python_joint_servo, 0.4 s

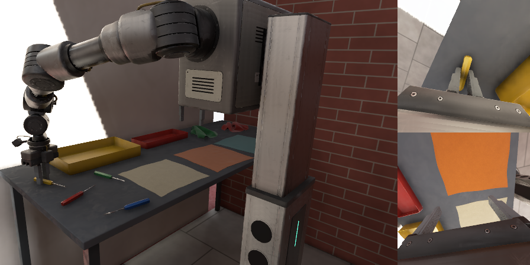R joints 101 32 -117 123 -67 -4 89, 429 -222 183, 0 0 -100, -100 0 0, 110. L joints 76 26 -114 48 -58 9 -44, 614 361 13, 0 0 -100, 32 -95 0, 16. Torso joints 805. Base. Camera -392 718 448, 62 -75 -25, -76 -64 4
right.servo_j([1.754, 0.554, -2.038, 2.153, -1.175, -0.070, 1.551])
right.gripper.move(0.110)
left.servo_j([1.321, 0.449, -1.989, 0.842, -1.020, 0.163, -0.760])
left.gripper.move(0.016)
torso.move(0.805)
base.move(0.000, 0.000, 0.000)

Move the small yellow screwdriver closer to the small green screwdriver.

right.servo_j([1.754, 0.554, -2.038, 2.155, -1.175, -0.071, 1.552])
left.servo_j([1.379, 0.496, -1.964, 0.949, -1.073, 0.133, -0.726])
left.gripper.move(0.011)
